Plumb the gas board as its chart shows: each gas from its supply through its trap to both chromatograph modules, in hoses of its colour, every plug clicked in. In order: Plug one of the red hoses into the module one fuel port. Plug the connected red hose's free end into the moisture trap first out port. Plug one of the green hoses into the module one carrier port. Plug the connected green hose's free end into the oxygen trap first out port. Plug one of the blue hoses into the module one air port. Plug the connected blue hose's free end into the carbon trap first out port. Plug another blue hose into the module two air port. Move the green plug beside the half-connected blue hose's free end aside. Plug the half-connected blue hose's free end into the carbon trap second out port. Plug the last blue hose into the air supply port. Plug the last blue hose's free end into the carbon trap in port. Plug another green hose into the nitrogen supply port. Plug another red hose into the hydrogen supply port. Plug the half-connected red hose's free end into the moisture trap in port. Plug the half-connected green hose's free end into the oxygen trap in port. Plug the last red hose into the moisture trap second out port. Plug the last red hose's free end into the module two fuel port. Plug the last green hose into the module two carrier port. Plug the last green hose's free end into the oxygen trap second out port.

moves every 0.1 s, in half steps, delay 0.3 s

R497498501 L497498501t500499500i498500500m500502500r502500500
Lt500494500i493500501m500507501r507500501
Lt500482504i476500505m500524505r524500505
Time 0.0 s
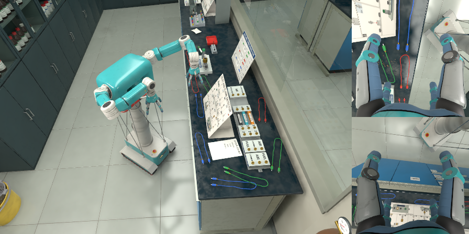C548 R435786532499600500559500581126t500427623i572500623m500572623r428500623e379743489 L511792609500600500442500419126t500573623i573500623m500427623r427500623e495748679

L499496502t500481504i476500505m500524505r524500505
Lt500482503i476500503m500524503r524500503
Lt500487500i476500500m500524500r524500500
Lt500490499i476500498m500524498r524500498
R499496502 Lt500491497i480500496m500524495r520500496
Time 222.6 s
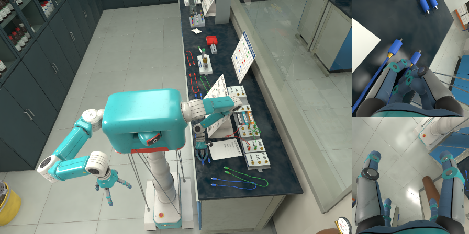C548 R410736360499600501600501503126t500427623i572500623m500572623r428500623e347713373 L517843457506571430506429430000t500483596i508500625m500516570r492500625e566756503

L500472500
L500466500
L500476500
hold
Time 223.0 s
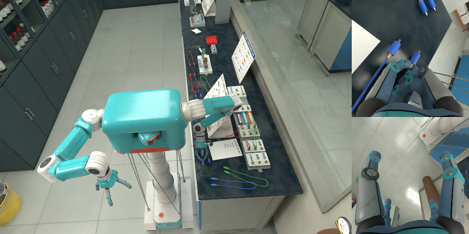C548 R410736360499600501600501503126t500427623i572500623m500572623r428500623e347713373 L517840457506571430506429429000t500483597i507500624m500517570r492500624e567754503

hold
hold
L501510503
L501520503
L499522502
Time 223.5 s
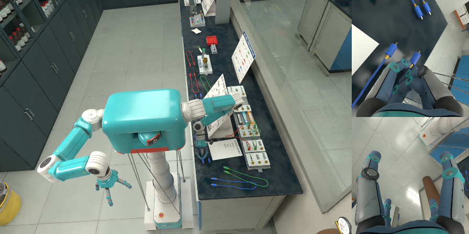C548 R410736360499600501600501503126t500427623i572500623m500572623r428500623e347713373 L517837457506571430506429429000t500483596i507500624m500516570r492500624e567752503

L500520500
L500512500
hold
hold
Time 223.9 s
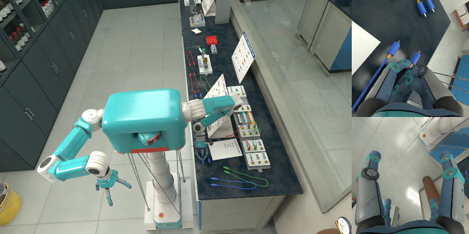C548 R410736360499600501600501503126t500427623i572500623m500572623r428500623e347713373 L517841457506571430506429430000t500483597i507500624m500517570r492500624e566755503

hold
Li510500500r490500500
hold
Li510500500r490500500
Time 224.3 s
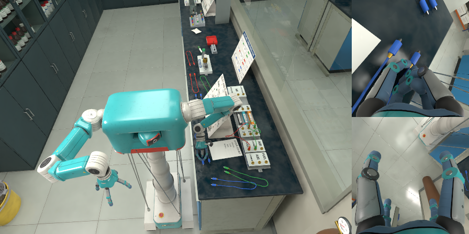C548 R410736360499600501600501503126t500427623i572500623m500572623r428500623e347713373 L517842457506571430506429430000t500483596i507500624m500516570r492500624e566755503

Li510500500m500501509r490500500
Li505500500r495500500
Lr498500500
hold
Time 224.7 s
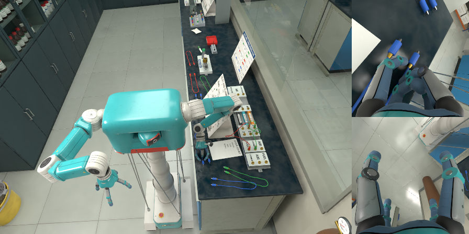C548 R410736360499600501600501503126t500427623i572500623m500572623r428500623e347713373 L517842457506571430506429430000t500483596i517500624m500516570r482500624e566755503

Li500500499r501500499
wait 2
L498482504
L500468506499502502500
L499470508
L498480510
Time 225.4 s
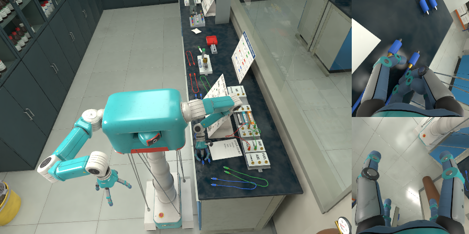C548 R410736360499600501600501503126t500427623i572500623m500572623r428500623e347713373 L517841458506571430506429430000t500483596i519500623m500516570r481500623e566754504

L500490511
L500494511
hold
hold
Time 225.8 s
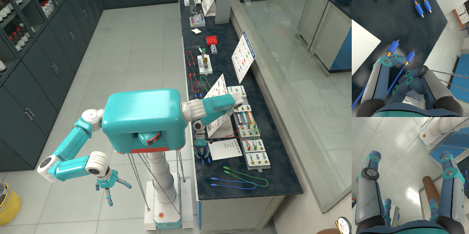C548 R410736360499600501600501503126t500427623i572500623m500572623r428500623e347713373 L517837460505571429506429430000t500483597i519500623m500517570r481500623e567751504

hold
L499502493501498498500
L500506485
L500510485500498500500
